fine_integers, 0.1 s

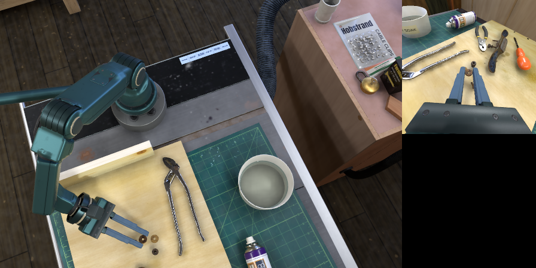R 343 -106 49, 59 57 -57, 69 -72 0, 18. Camera 455 1 922, -32 13 -94, 37 93 0
34330,-10647,4944,-23321,-9366,-12136,1827

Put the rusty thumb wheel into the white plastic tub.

34292,-10200,5244,-23324,-9363,-12126,1331
